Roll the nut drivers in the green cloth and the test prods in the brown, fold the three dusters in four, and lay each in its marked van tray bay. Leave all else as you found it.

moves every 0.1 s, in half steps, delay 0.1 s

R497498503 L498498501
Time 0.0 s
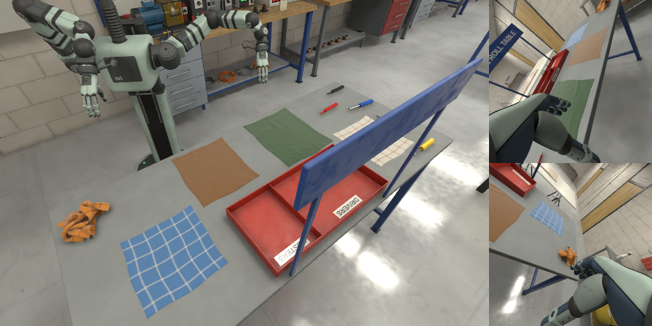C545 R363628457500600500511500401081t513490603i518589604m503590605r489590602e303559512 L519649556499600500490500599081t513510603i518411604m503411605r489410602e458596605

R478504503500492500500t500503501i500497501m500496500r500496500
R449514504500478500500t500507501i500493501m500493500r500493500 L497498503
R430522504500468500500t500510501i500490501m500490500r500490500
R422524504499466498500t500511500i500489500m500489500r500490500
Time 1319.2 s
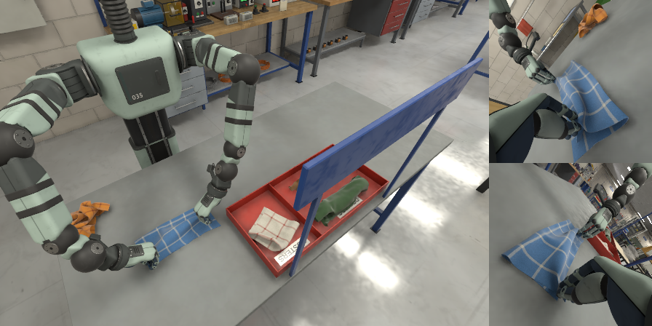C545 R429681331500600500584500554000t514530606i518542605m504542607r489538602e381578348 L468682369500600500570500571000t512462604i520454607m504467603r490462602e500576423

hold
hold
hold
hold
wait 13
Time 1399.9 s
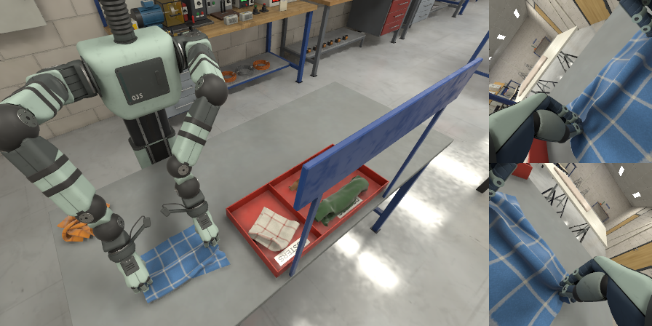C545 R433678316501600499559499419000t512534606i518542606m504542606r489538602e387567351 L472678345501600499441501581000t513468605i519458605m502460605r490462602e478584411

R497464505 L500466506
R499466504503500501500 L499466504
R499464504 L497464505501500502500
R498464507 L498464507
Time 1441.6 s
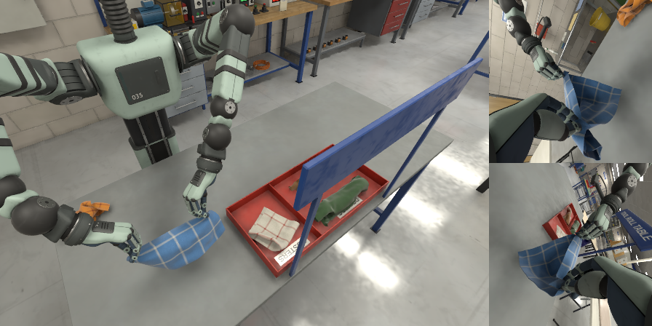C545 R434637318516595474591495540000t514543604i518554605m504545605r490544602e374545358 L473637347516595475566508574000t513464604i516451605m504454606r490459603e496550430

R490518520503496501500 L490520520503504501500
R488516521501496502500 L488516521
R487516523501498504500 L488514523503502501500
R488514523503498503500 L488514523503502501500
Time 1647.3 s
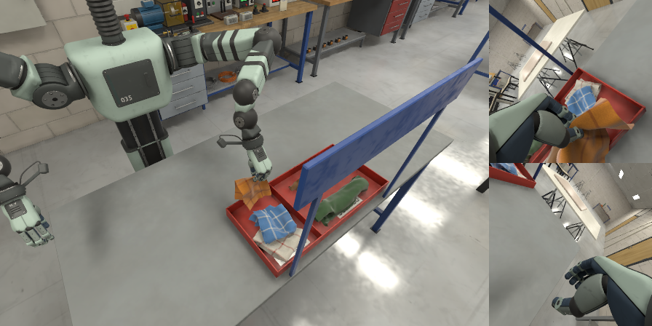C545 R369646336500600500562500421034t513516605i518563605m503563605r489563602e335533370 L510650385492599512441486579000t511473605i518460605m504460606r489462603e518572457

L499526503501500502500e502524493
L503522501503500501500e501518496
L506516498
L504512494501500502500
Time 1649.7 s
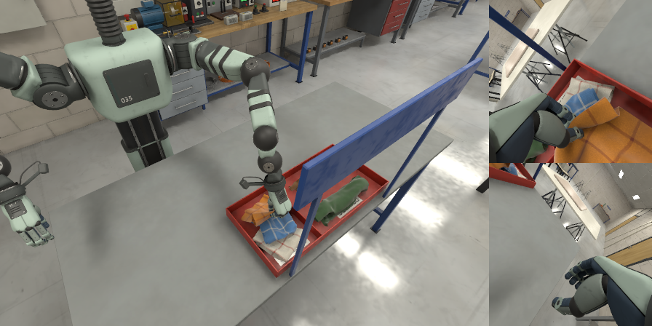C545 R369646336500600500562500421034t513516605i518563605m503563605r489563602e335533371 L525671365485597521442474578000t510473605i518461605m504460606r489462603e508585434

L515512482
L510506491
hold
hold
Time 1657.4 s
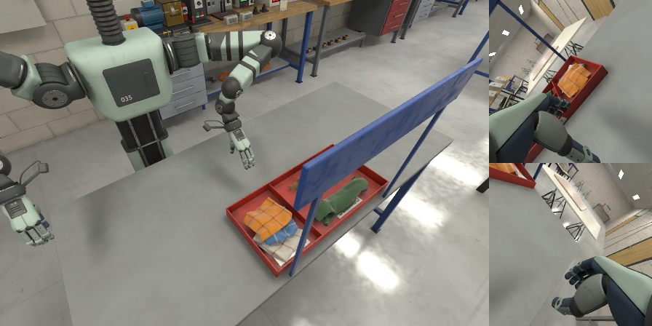C545 R369646336500600500562500421034t513516605i518563605m503563605r489563602e335533370 L496662420500600499440501580081t512511603i518411604m503410605r489410602e522582483

hold
hold
Rt500499500i500502500m500501500r500502500
Rt500495500i500505500m500505500r500505500
Rt500492500i500508500m500508500r500508500
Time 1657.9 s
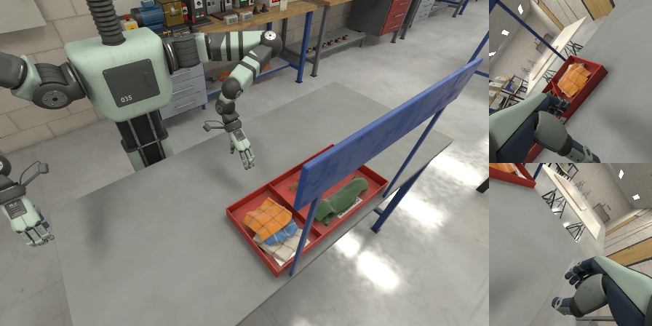C545 R369646336500600500562500421036t513515605i518564605m503563605r489564602e335533370 L496662420500600500440500580081t512511603i518411604m503410605r489410602e522582483

Rt500489500i500510500m500511500r500510500
Rt500488500i500511500m500511500r500511500
Rt500488500i500512500m500511500r500512500
Rt500488499i500512500m500511499r500512500
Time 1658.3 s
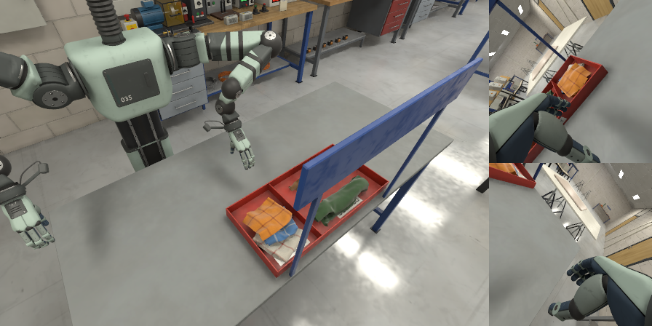C545 R369646336500600500562500421056t513505605i518574605m503574606r489574602e335533370 L496662420500600500440500580081t512511603i518411604m503410605r489410602e522582483

Rt500489498i500510499m500511499r500510500
Rt500492499i500507499m500509500r500507500
Rr500505500
hold
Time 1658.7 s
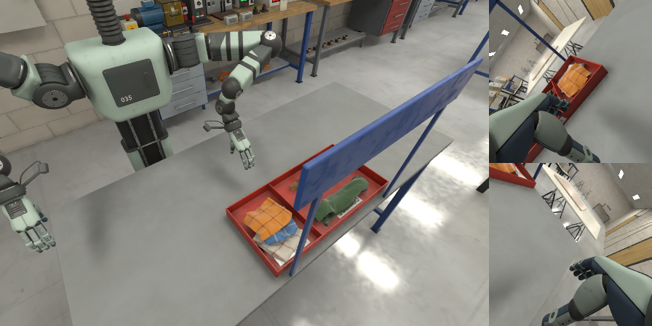C545 R369646336500600500562500421081t512490603i518588604m503589605r489588603e335533370 L496662420500600500440500580081t512511603i518411604m503410605r489410602e522582483

hold
hold
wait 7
B496500500
B485500500
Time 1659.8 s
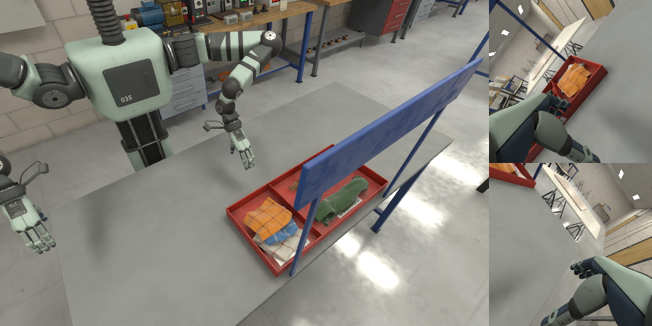C545 R369646336500600500562500421081t512490603i518589604m503590605r489590602e335533370 L496662420500600500440500580081t512511603i518411604m503410605r489410602e522582483

B470500501
B457500501
B448500501
L494496508500500500500 B444500500
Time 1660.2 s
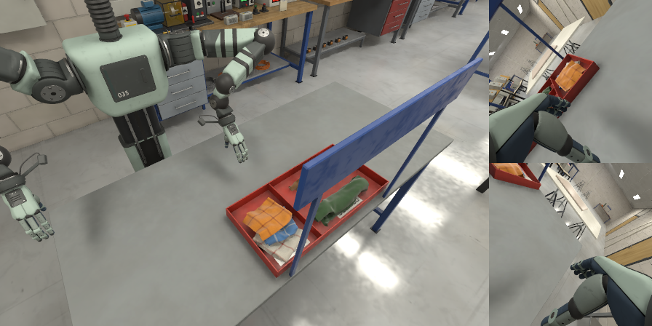C545 R359646350500600500562500422081t512490603i518589604m503590605r489590602e325533385 L486662434500600500440500580081t512511603i518411604m503410605r489410602e512582498

B446500500
B455500501
B468500501
B484500500
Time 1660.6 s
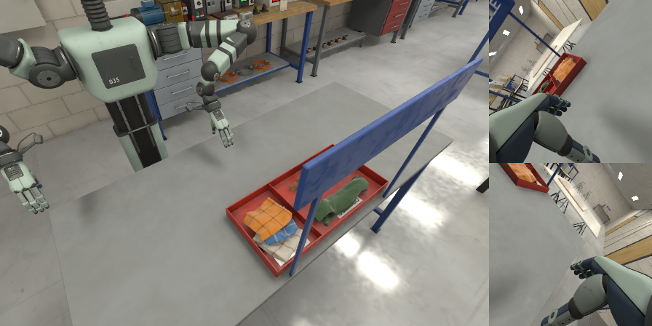C545 R348646367501600499562499422081t512490603i518589604m503590605r489590602e316533398 L474661451500600499440500580081t512511603i518411604m503410605r489410602e502582511

hold
hold
hold
hold
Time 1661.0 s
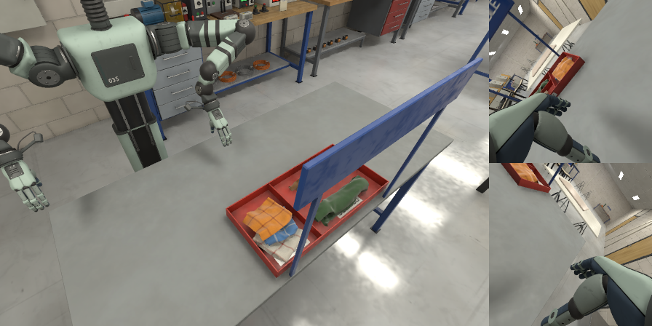C545 R347647367500600500562500422081t512490603i518589604m503590605r489590602e313533401 L474662451500600500440500580081t512511603i518411604m503410605r489410602e500582514

hold
hold
hold
L501500497
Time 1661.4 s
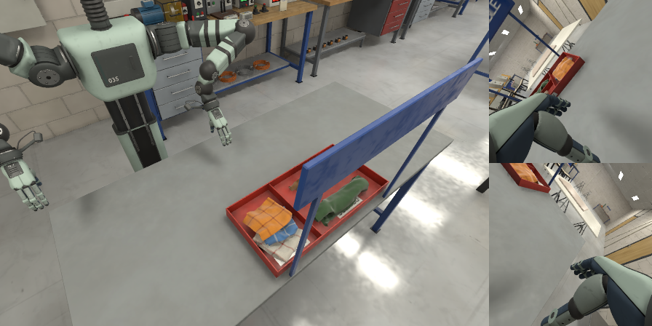C545 R347646368500600500562499422081t512490603i518589604m503590605r489590602e313533401 L473662452500600500440500580081t512511603i518411604m503410605r489410602e500582515

hold
hold
hold
hold
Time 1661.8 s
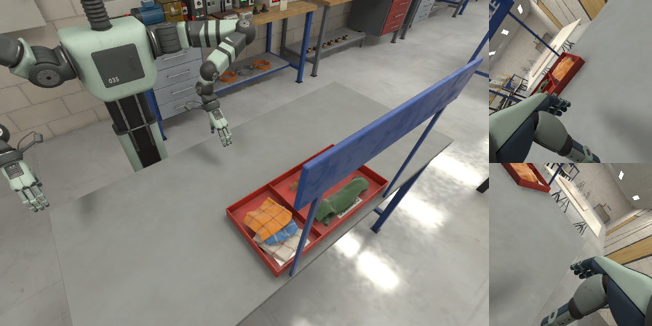C545 R347646367500600500562500422081t512490603i518589604m503590605r489590602e313533401 L474662451500600500440500580081t512511603i518411604m503410605r489410602e500582514

hold
hold
hold
hold
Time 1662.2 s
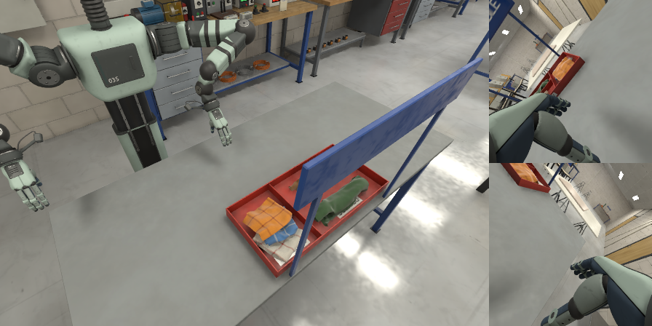C545 R347646367500600500562500422081t512490603i518589604m503590605r489590602e313533401 L474662451500600500440500580081t512511603i518411604m503410605r489410602e500582514

hold
hold
hold
hold
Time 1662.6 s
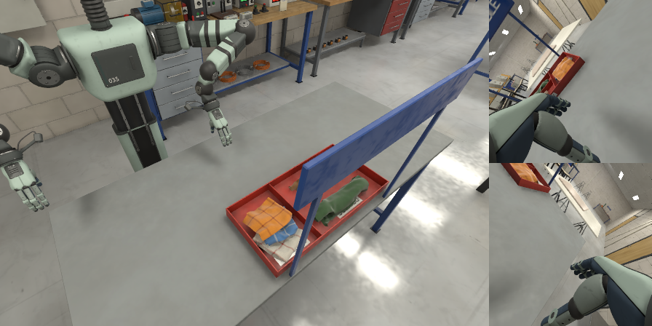C545 R347646367500600500562500422081t512490603i518589604m503590605r489590602e313533401 L473662451500600500440500580081t512511603i518411604m503410605r489410602e500582514

hold
hold
hold
hold
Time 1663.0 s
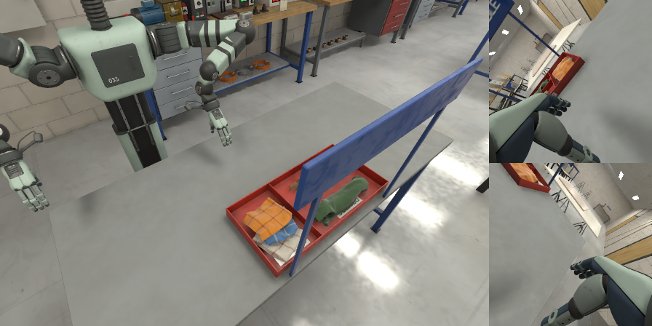C545 R347646367500600500562500422081t512490603i518589604m503590605r489590602e313533401 L473662451500600500440500580081t512511603i518411604m503410605r489410602e500582514

done
